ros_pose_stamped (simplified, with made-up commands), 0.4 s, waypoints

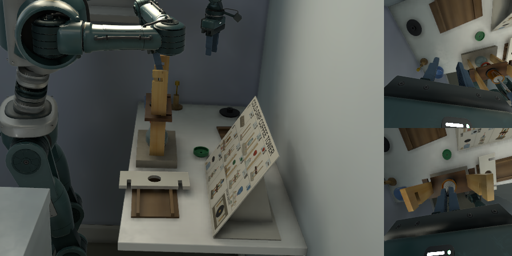R 392 41 315, 25 -5 -97, -17 -99 1, 6. L 611 192 331, -1 1 -100, -62 -78 0, 43. Base. Camera 77 -1622 890, 23 88 -42, 97 -23 6
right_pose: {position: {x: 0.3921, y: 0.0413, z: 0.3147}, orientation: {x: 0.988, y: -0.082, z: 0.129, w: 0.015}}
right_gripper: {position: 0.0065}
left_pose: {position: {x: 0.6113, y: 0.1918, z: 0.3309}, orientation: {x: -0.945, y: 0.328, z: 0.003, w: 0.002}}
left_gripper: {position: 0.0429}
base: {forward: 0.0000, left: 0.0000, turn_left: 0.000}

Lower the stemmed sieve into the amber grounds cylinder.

right_pose: {position: {x: 0.3922, y: 0.0414, z: 0.2658}, orientation: {x: 0.988, y: -0.081, z: 0.128, w: 0.014}}
right_gripper: {position: 0.0000}
